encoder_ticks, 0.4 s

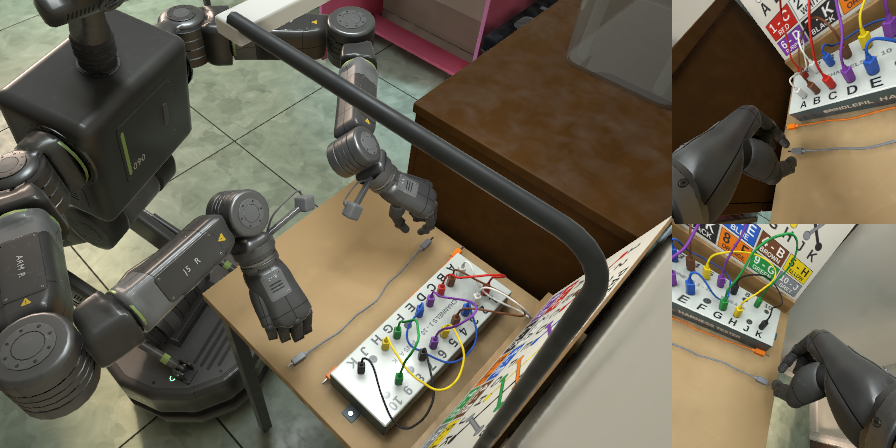R joints 107 45 -94 123 59 -99 109, 490 -189 108, 1 2 -100, 84 -54 0, 5, tips 15 30 123, 16 57 123, 6 43 73, -10 40 65, -22 39 58. L joints 99 27 -94 98 45 -85 80, 604 103 74, 9 14 -99, -98 -14 -11, 7, tips 16 -29 123, 16 -59 124, 7 -44 73, -10 -40 65, -21 -39 59. Torso joints 176. Base. Camera 714 -543 900, -24 57 -79, 92 39 0
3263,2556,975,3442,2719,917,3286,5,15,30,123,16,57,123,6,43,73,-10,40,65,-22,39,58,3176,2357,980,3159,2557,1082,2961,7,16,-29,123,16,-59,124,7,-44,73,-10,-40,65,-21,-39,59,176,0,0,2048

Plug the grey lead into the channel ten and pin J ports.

3278,2551,958,3436,2728,921,3272,8,15,30,125,15,63,125,6,44,75,-10,40,66,-21,39,60,3209,2290,901,3110,2541,1053,2830,4,15,-34,123,16,-59,124,7,-44,74,-10,-41,65,-21,-39,58,177,0,0,2048
